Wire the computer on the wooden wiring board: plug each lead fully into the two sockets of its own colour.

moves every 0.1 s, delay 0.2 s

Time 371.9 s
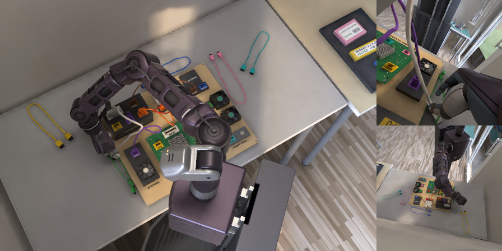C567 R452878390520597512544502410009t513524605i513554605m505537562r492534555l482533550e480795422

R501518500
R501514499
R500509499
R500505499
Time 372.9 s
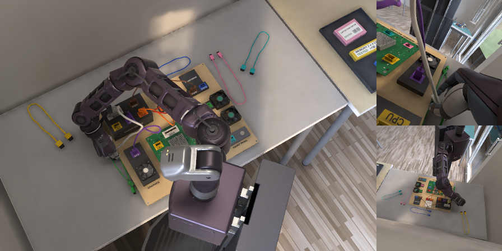C567 R452886391520597512544502410009t513524605i513554605m505537562r492534555l482533550e479801420

Rt500505500i500496500
Rt500505500i500496500
Rt500505500i500496500
Rt500505500i501495500
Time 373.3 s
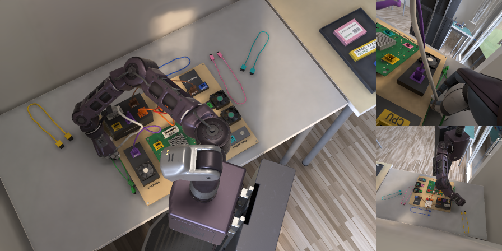C567 R452886391520597512544502410000t513531605i513549605m505537562r492534555l482533550e479801420

Rt500507500i501494500
Rt500508499i501493499
Ri501491498
Rt500512497i501489497
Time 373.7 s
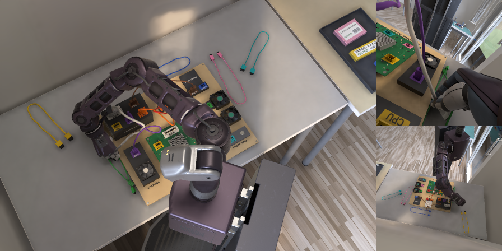C567 R452885391520597512544502410000t513532606i514548607m505537562r492534555l482533550e479801420

Rt501520494i503482494m500500498r500500498l500500498
Rt502527490i504476490m500500497
Rt502527490r500500497l501500498
Ri501476489m500500497l501500498
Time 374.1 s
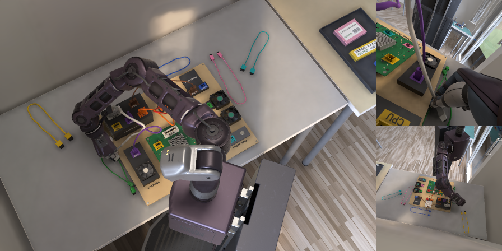C567 R452885391520597512544502410000t515533606i517547607m505537561r492534554l482533549e479801420

Rr500500498
Rm500500497r500500498l500500498
Rr500500498l500500498
Rm500500497r500500498
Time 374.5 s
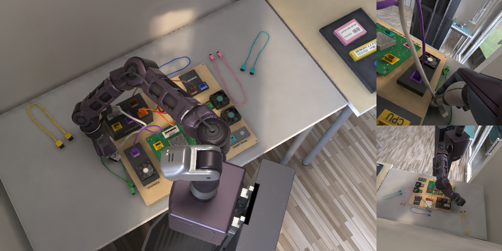C567 R452885391520597512544502410000t512534606i513548607m505537558r492534552l483533547e479801420

Rr500500498l500500498
Rm500500498r500500498
R502496500m500500498l500501498
R506491502m500500498r499501499e503491505
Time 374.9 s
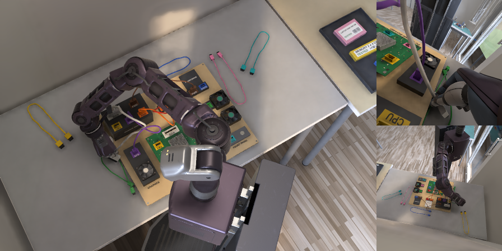C567 R452885391520597512544502410000t512534606i513548607m505537555r492534549l482533545e479801420

R508484503
R509478503m500501498r500501499l500501499
R508475502m500501499r500501499
R506474501
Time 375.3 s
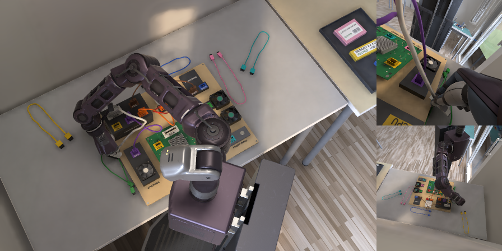C567 R454881392520597512544502410000t512534606i513548607m505537554r491535548l482534543e482796423

R503479500r500501499
R501490499
hold
hold
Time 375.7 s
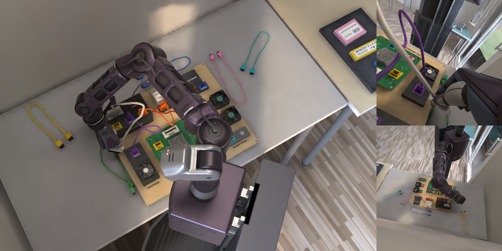C567 R456872393520597512544502410000t512534606i513548607m505538553r492536547l482535542e485791426

hold
hold
R494498490500498500500e489496492
R486498480501495500500e481498485
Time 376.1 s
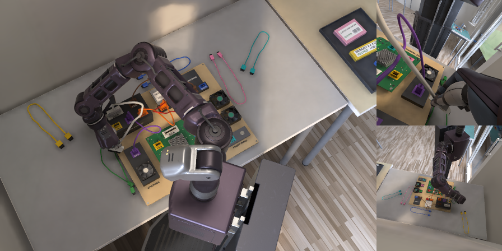C567 R456872393520597512544502410000t512534606i513548607m505538553r492536547l482535542e485791426

R481500471501490501500e474501478
R482504466501485501500
R485507466501483501500
R488510467501483501500
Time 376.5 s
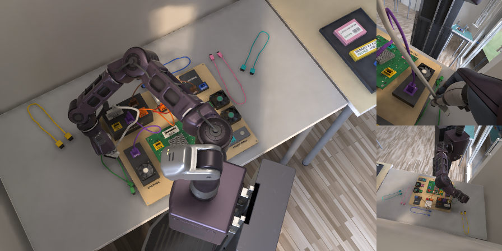C567 R452872386519597514551503414000t512534606i513548607m505538553r492536547l482535542e478791420

R489514467501482502500
R489518468501483502500e477512464
R490522470501485501500
R490524472501488501500
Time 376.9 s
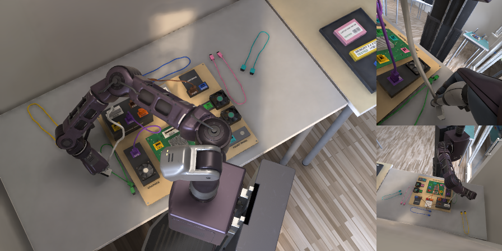C567 R445876373513597520571505429000t512534606i513548607m505538553r492536547l482535542e467796407

R492523479501492501500
R494518487
R497510493
hold
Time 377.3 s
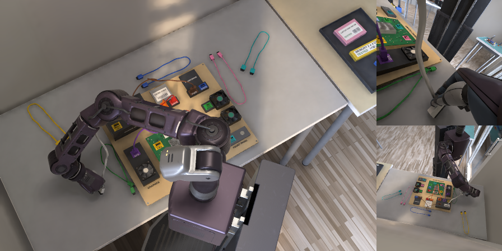C567 R441887361508597523582506443000t513534606i513548607m505538553r492536547l482535542e460805391

hold
hold
hold
hold
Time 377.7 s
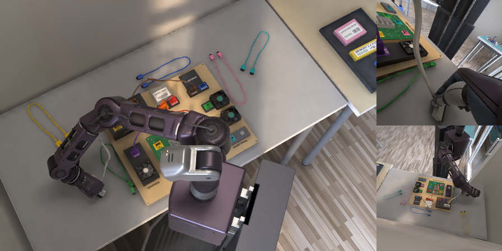C567 R440888360508597523582507443000t512534606i513548607m505538553r492536547l482535542e460806390

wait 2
Rt501517494i503483493m500500502r500499501l500500501
Rt501501498i501497498m500498504r500499503l500499502
Rt500490499i499507499m500499506r500498507l501498505
Rt500488498i499509498m500499507r500499505l501498506
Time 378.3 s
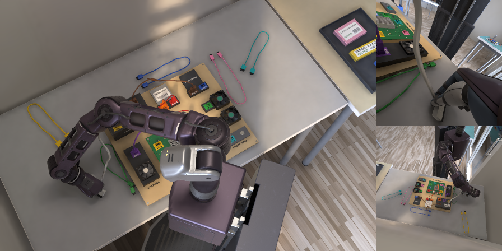C567 R440888360508597523582507443000t512534606i513548607m505538553r492536547l482535543e460806390

Rt500488498i499510499
Rt500494499i500505500m500499503r500500502l500500503
Rt500498500i500501500m500500502
R500498499t500501501r500500502
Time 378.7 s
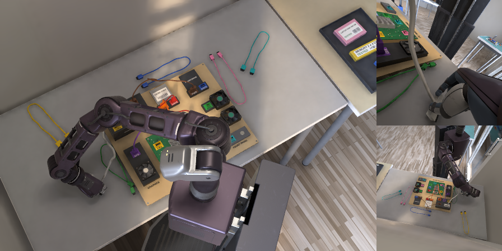C567 R440888360508597523582507443009t512524604i513555605m505537561r492534553l482533548e460806390

R499489497i500499500
R498478496t500501500
R492468499e497477503
R488464502e496476501
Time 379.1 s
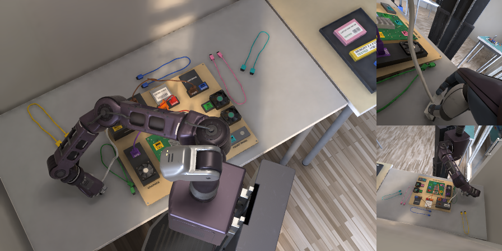C567 R440887360508597523582507443012t512522605i513557605m505536563r492534555l482533550e459805391

R488469502e496478498
R491478502e496483496
R495488501e497490496
Re499495498
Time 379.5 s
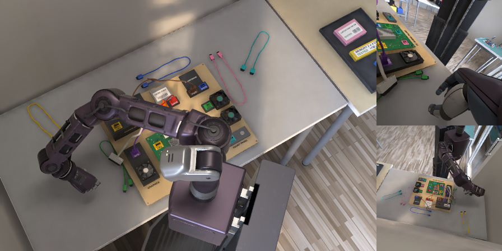C567 R436873361508597523582507443011t512523604i513556605m505536563r492534555l482533550e458795392

hold
hold
hold
hold
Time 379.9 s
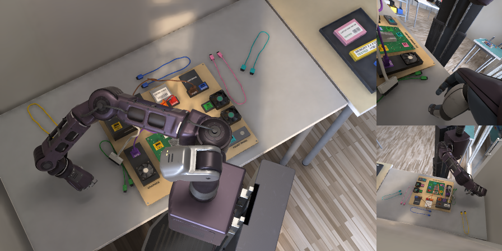C567 R434871361508597523582507443011t512523604i513556605m505536563r492534555l482533550e457792391

R501500499
hold
R501500499
hold
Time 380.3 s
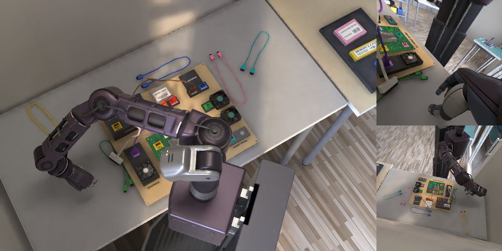C567 R434871361508597523582507443011t512523604i513556605m505536563r492534555l482533550e457792390

R501500499
hold
R501491499
R501474499
R501470499
R501483499e498481496
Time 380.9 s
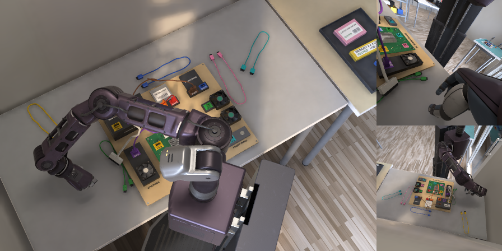C567 R434868361508597523582507443011t512523604i513556605m505536563r492534555l482533550e458792391

hold
hold
hold
B498501496
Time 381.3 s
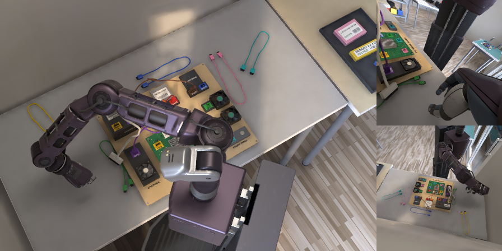C567 R434862361508597523582507443011t512523604i513556605m505536563r492534555l482533550e458784391

R501499499 B491505484
B482511466
B474516450
B468520439
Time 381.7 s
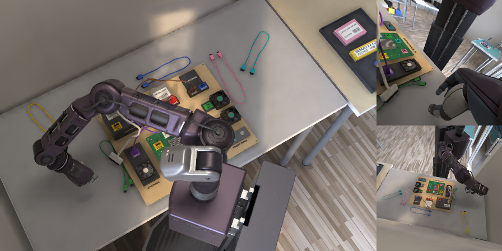C567 R439862363509597522579506439011t512523604i513556605m505536563r492534555l482533550e464784392

B465522435
B465522434
B468520439
B474516450
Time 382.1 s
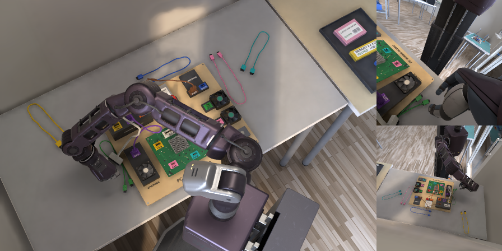C567 R460862366513597520566507425011t512523604i513556605m505536563r492534555l482533550e489784390

B481511465
B491505482
hold
hold
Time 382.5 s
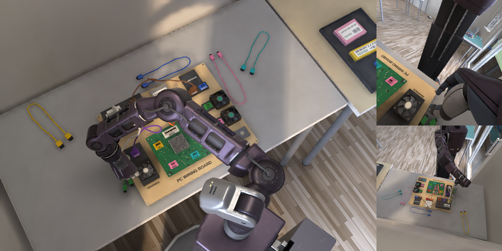C567 R472862366515597519558507419011t512523604i513556605m505536563r492534555l482533550e502784387

hold
hold
hold
R494505502502504499500t500491500i500509500e495505494
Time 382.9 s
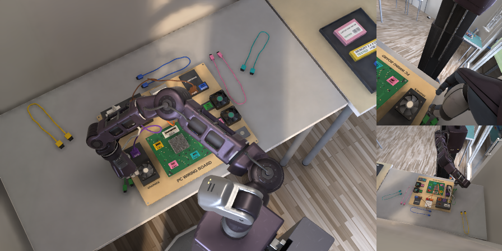C567 R471862367515597519558507418011t512523604i513556605m505536563r492534555l482533550e503784387

R486511508503508499500t500481500i500518500e487508486
R483513509506516498500t500483500e490513489
R485510507509522498500
R489508505511526499500
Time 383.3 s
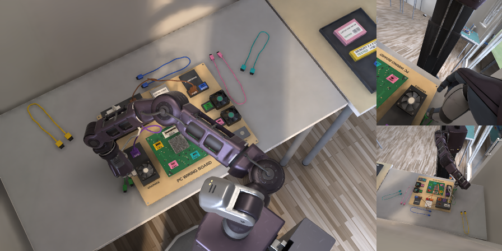C567 R468865369518596520551508414028t512511605i513568605m505537563r492534555l482533550e501786384

R491507504512526500500
R491506504513526501500
R492506504513526503500
R493505503512525505500
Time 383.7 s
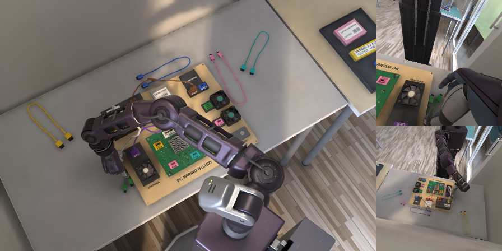C567 R463869372530592527513525404039t512504604i513574605m505537563r492534555l482533550e500790383

R494504503512525506500
R495504502512525507500
R494504502513524509500e518507521
R494504502512524510500
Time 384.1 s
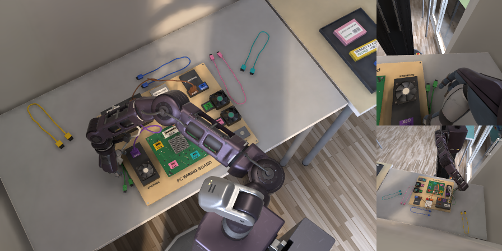C567 R460871374533589531480539410039t512504604i513574605m505537563r492534555l482533550e502786385

R494504504512525511500
R495504503512524512500e512502512
R495504501511523513500e516509515
R496504503510524514500e513508512
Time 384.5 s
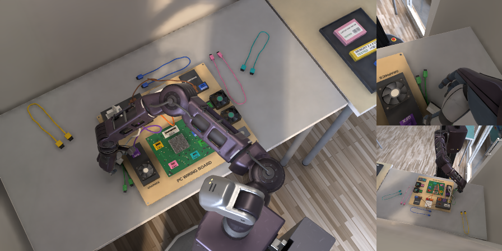C567 R458872375532588536446548430039t512504604i513574605m505537563r492534555l482533550e506785390

R496503503509524514500e507503507
R496503502508523514500e505502505
R495504501508523515500
R496503502507523516500
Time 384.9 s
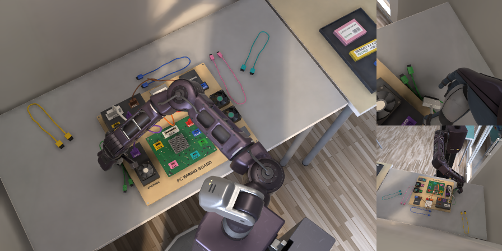C567 R456874377527589537416540464039t512504604i513574605m505537563r492534555l482533550e512789395

R496503502506523517500
R496503502504523518500
R496503502503523518500
R496502502502523518500
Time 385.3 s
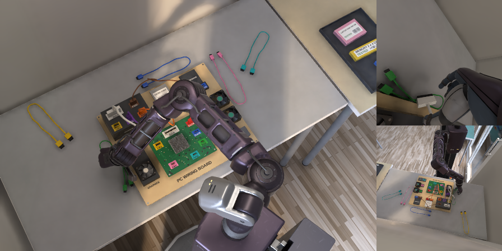C567 R454876378519591538403524492039t512504604i513574605m505537563r492534555l482533550e513791396

R496502502502523517500e502521498
R497503501501523517500e499516496
R498503501499523518500
R499504500498521517500
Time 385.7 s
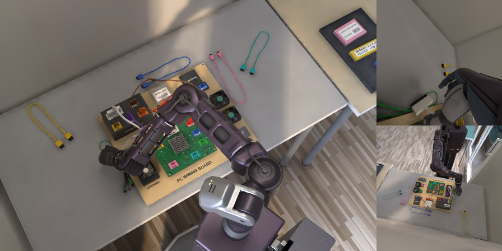C567 R452877379508593535403499525039t512504604i513574605m505537563r492534555l482533550e515800397

R500506501498519514500e501519495
R500513500499512509500e498517493
R500519499499505504500e498515493
R500514499500501501500
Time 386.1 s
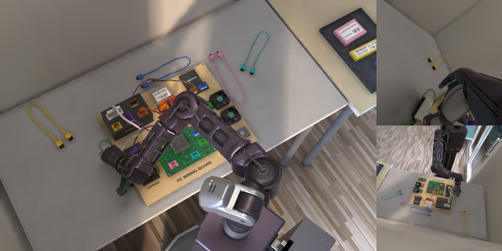C567 R451880380497595532418479553039t512504604i513574605m505537563r492534555l482533550e515810394

hold
R500500498
R500500498
R500500499t500496500i500504500
R502501504499500500500
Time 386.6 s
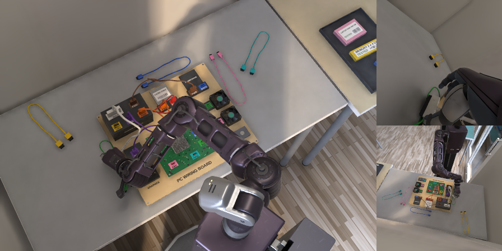C567 R451884379496595532418479554039t512504604i513574605m505537563r492534555l482533550e515812393

R504502508
R505507510499500501500
R506511510498499501500
R505511508
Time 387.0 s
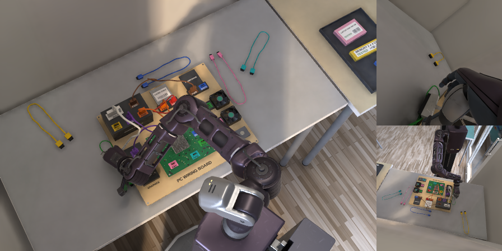C567 R452886382496595530419479554044t512500604i513578605m505537563r492534555l482533550e517813394

R503508505
R501505501
hold
hold
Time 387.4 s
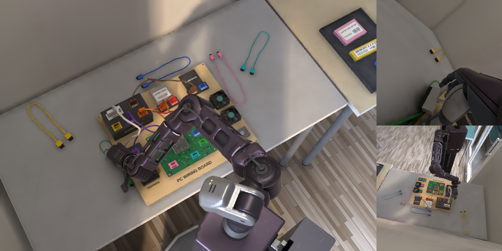C567 R454890385495596529418479554045t512500604i513578605m505537563r492534555l482533550e520815395

hold
hold
hold
R499499499
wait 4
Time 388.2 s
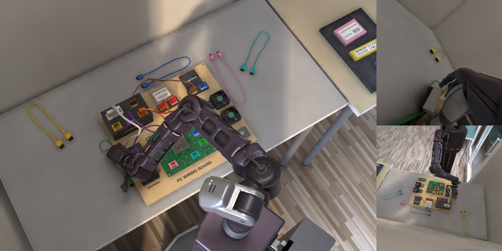C567 R453890385495596529418479554045t512500604i513578605m505537563r492534555l482533550e519815395

Rt500506500i500494500
hold
Ri500494500
Rt500504500i500494500
Rt500504500i500494500
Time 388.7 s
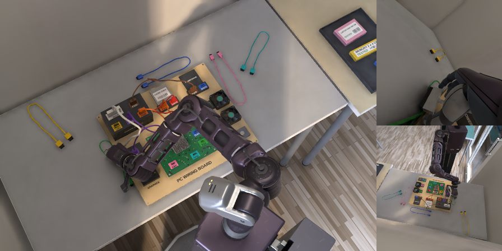C567 R453890385495596529418479554037t512505604i513572605m505537563r492534555l482533550e519815395

Rt500504500i500494500
Rt501504500i500498500
Ri500495500
Rt501512500i501487499m500500498r500500498l500500498
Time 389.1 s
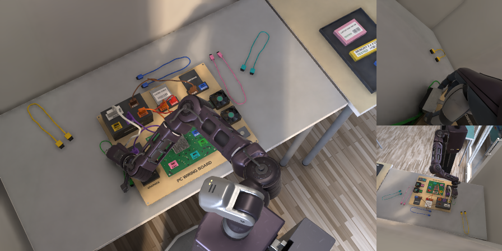C567 R453890385495596529418479554032t512508604i513568605m505537563r492534555l482533550e519815395

Rt501520497i502479496m500500497
R500498498t501522496i502478495r500500497
R499496497t501523496i502477495m500500497l501500498
R499491497m500500497r500500498
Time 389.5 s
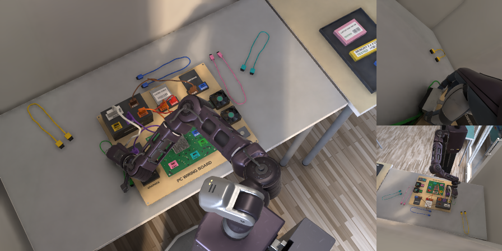C567 R453889385495596529418479554029t513509605i513566605m505537560r492534553l482533548e519814395

R499487496r500500498l501500498
R499488497m500500497r500500498l500500498
R499493498
Rm500500497r500500498l500500498
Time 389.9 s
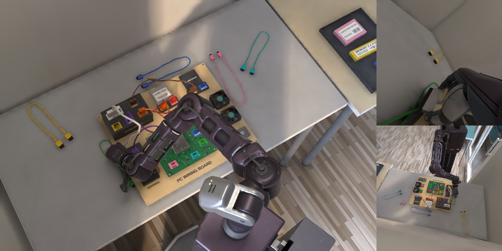C567 R453885384495596529418479554029t513509605i512566605m505537557r492534551l483533546e519812396

hold
hold
R500497499m500501498r499501499l500501499e497496499
R500492498e498490499
R500484498e499483499
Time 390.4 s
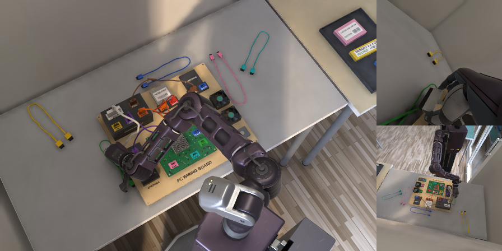C567 R453885384495596529418479554029t513509605i512566605m505537554r492534549l482533544e519812396

R500477499e499477500
R500472499r500501499l500501499e500475502
R500474499e500477502
R500479499e500481500
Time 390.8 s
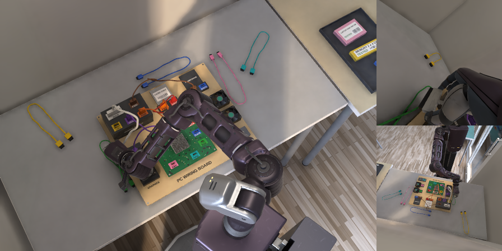C567 R453879384495596529418479554030t513509605i512566605m505538553r491534548l482534543e519805396

R501480498e500481499
R500478498e500479499
R500476498e500477500
R500478499e499478500
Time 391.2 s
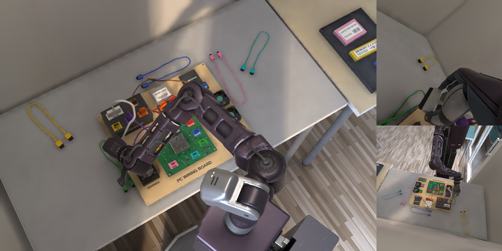C567 R453868384495596529418479554030t513509605i512566605m505538553r492535547l482535543e519794396

R500483499e499482499
R500491499e499489498
hold
hold
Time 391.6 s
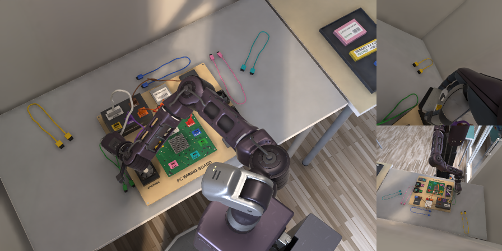C567 R453860384495596529418479554030t513509605i512566605m505538553r492535547l482535543e519787396

hold
hold
R506487497501499500500
R513474495503497499500
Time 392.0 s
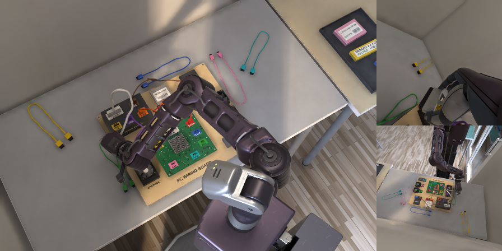C567 R453860384495596529418479554030t513509605i512566605m505538553r492535547l482535543e519787396

R520465495506491498500
R524464495509486496500e513470515
R526469497511483495500e515469515
R526477498512482495500e516474513
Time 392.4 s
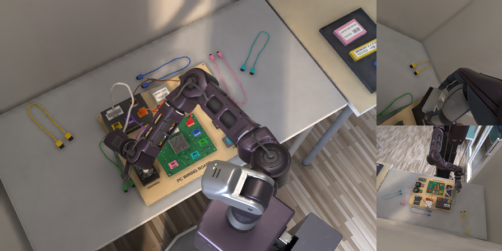C567 R457851383494594533415478548030t513509605i512566605m505538553r492535547l482535543e522781400

R527483500512482495500
R529487502511482495500
R531492504511482495500e533492514
R533495504512482495500e542503514
